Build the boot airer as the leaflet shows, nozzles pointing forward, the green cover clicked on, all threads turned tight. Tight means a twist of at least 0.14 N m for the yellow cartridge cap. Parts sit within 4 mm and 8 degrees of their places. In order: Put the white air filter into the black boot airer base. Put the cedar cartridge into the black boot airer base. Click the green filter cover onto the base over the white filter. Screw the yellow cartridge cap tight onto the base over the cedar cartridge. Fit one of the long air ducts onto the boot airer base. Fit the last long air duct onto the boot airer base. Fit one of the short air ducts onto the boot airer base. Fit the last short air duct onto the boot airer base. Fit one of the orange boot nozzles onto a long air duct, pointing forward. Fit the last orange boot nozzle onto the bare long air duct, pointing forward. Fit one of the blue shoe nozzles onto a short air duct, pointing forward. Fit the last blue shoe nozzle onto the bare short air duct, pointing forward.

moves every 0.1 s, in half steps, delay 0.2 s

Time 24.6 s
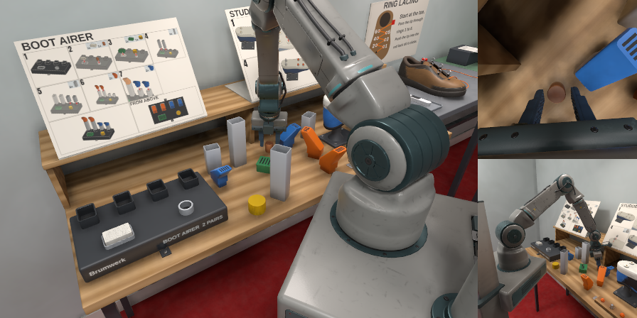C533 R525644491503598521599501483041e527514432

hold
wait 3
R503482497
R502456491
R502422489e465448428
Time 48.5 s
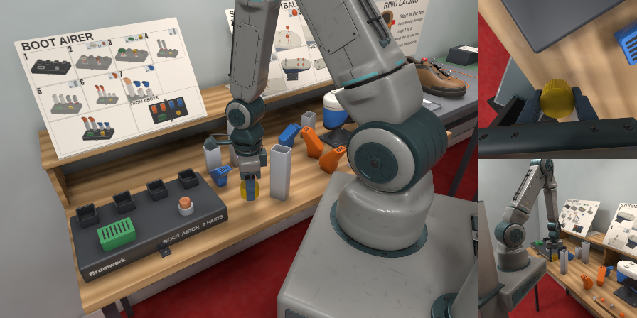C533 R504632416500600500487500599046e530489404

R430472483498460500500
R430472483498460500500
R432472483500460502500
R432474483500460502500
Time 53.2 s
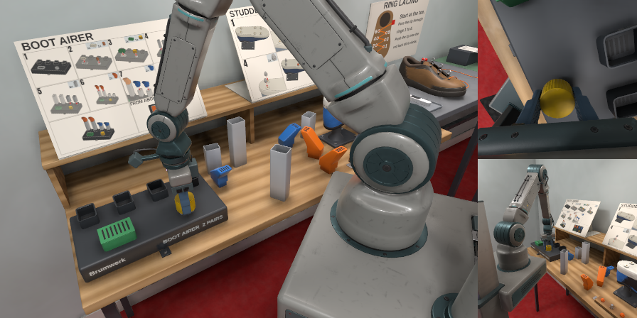C533 R465633406501600500479501598046e511497396

R502504501502602500500
R502504500502602500500
R502506500502602500500
R502506500502604500500
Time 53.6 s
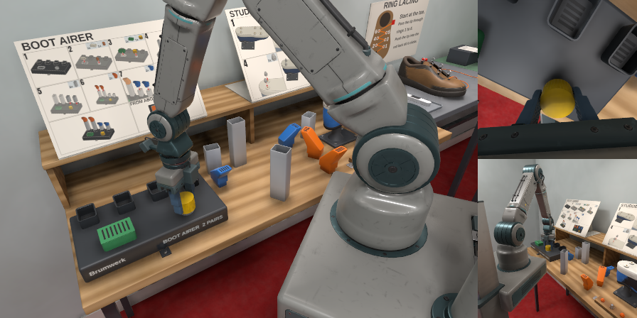C533 R465633406500600500549500587046e508497390

R502506500501604498500
R501504498501602498500
R501506498501602498500
R500506498501602498500
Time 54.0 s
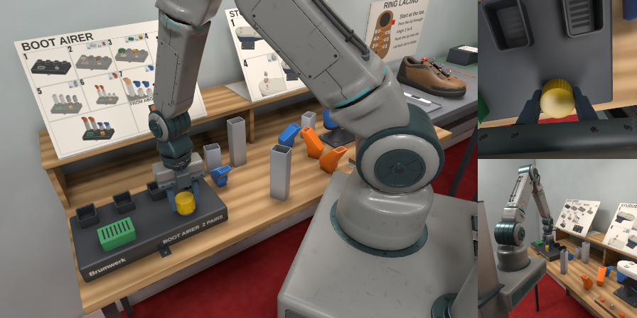C533 R465634407500600500594500533046e505498383

R500506498501602498500
R500506498500602498500
R499506496500604498500
R499504496500604498500
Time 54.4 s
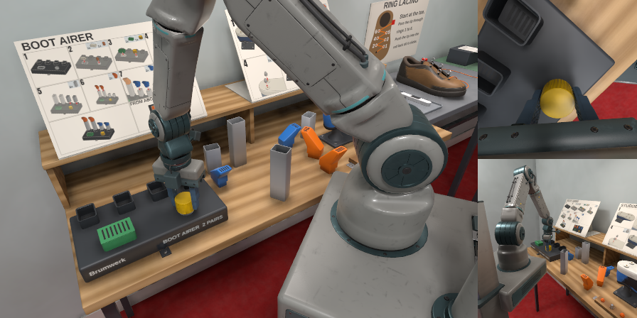C533 R465634407500600501589500455046e501499374

R497504497500582498500
R497504497500542498500
hold
hold
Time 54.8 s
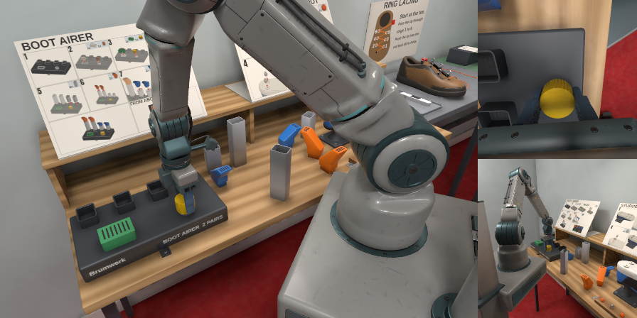C533 R466634407501600501549501413046e499501368

R498504499498500500514
R500504498498492500500
R504504501498458499500
R507502503498418499500
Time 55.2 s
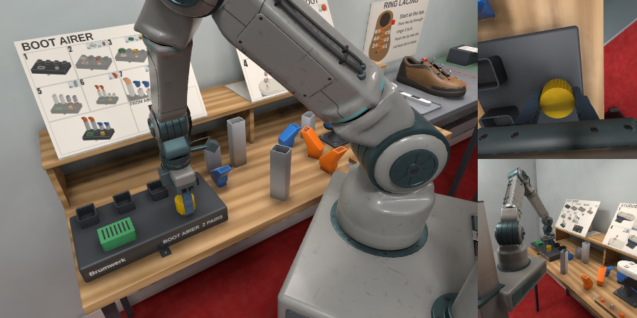C533 R465634406501600501545500411060e498502367

R505500503498396499500
R505502503498392499500
R505502503498392500500
R505502503498392500500
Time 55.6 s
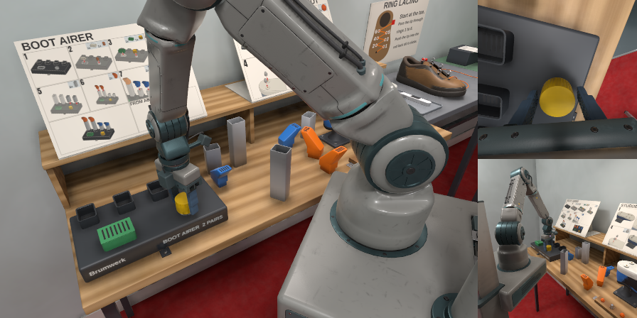C533 R465634406502600501581499441060e500500372

R505502503498392499500
R502502501500392498500
R502502501500392498500
R504500501498392499500
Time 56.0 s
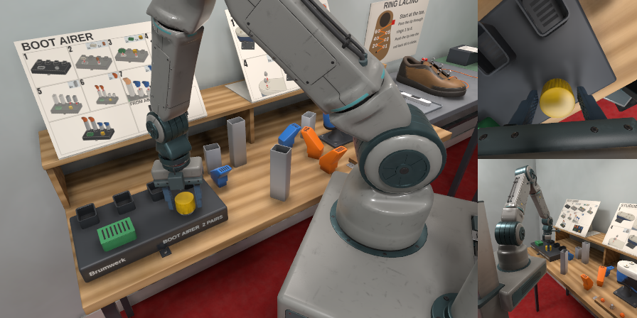C533 R465634407503600501597497522060e504498381

R505500503498392499500
R505502503498392499500
R505502503498392499500
R503502503498392499500
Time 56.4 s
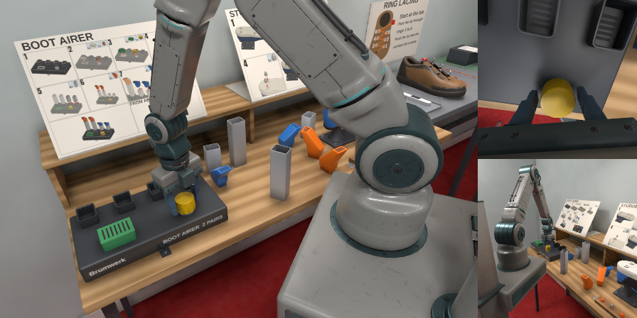C533 R465634406503600502562497578060e506498386

R503502503498392499500
R502502501498392499500
R502500501498392499500
R502500501498392499500
